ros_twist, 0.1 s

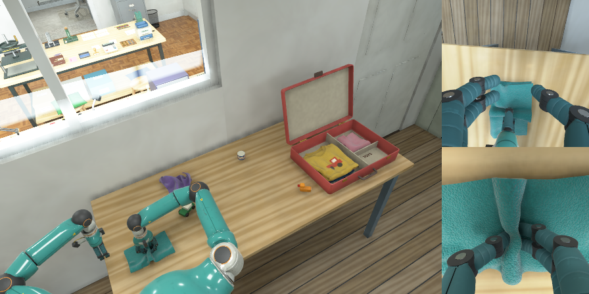R 458 5 21, 1 0 -100, -2 -100 0, 5, tips 0 -13 145, 12 9 146, -12 10 146. L 468 175 166, 1 0 -100, 100 0 1, 40, tips 0 29 146, 12 -28 147, -12 -28 147. Base. Camera -422 -32 1334, 68 -31 -67, -48 -87 -9

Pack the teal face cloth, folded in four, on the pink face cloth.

right_twist: {linear: {x: 0.000, y: 0.000, z: 0.000}, angular: {x: 0.00, y: 0.00, z: 0.00}}
right_gripper: {position: 0.001}
right_thumb: {thumb_x: 0.000, thumb_y: 0.000, thumb_z: 0.000}
right_index: {index_x: 0.000, index_y: 0.000, index_z: 0.000}
right_middle: {middle_x: 0.000, middle_y: 0.000, middle_z: 0.000}
left_twist: {linear: {x: 0.000, y: 0.000, z: 0.000}, angular: {x: 0.00, y: 0.00, z: 0.00}}
left_gripper: {position: 0.040}
left_thumb: {thumb_x: 0.000, thumb_y: 0.000, thumb_z: 0.000}
left_index: {index_x: 0.000, index_y: 0.000, index_z: 0.000}
left_middle: {middle_x: 0.000, middle_y: 0.000, middle_z: 0.000}
cmd_vel: {linear: {x: 0.000, y: 0.000}, angular: {z: 0.00}}
